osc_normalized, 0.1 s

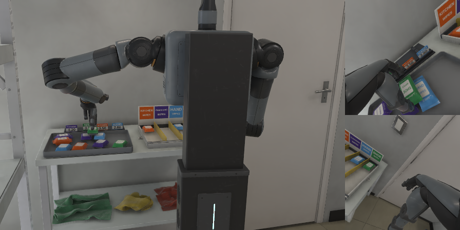R 424 -315 252, 0 0 -100, 100 0 0, 96, tips 17 -13 122, 29 106 123, 6 107 125, -18 107 121. L 509 458 77, -1 -1 -100, -99 -11 1, 78, tips 16 0 124, 28 -94 125, 6 -94 125, -13 -40 67. Base. Camera -1057 232 511, 97 -10 -24, -10 -99 2

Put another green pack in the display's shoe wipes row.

[0.000, 0.000, 0.000, 0.000, 0.000, 0.000, -1.00, 0.000, 0.000, 0.000, 0.000, 0.000, 0.000, 0.000, 0.000, 0.000, 0.000, 0.000, 0.000, -0.004, -0.002, -0.052, -0.005, -0.003, 0.000, -0.74, 0.000, 0.000, 0.000, 0.000, 0.000, 0.000, 0.000, -0.006, 0.000, 0.000, 0.000, 0.000, 0.000, 0.000, 0.000]
